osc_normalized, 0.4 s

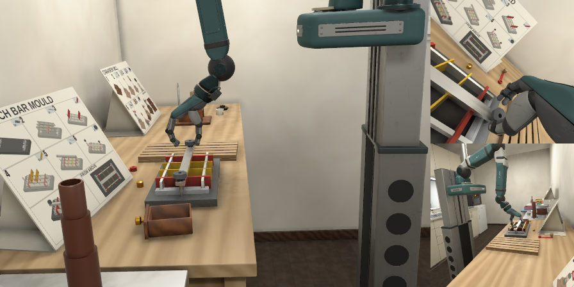R 476 26 86, -1 0 -100, 100 3 -1, 44, tips 13 15 124, 24 74 125, 7 74 125. Base. Camera 183 1248 412, 16 -95 -26, -99 -15 -5

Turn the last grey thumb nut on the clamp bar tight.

[-0.132, 0.103, -0.001, 0.003, 0.000, 0.069, 0.22, 0.013, 0.012, 0.002, 0.000, 0.000, 0.000, 0.000, 0.000, 0.000, 0.000, 0.000, 0.000]
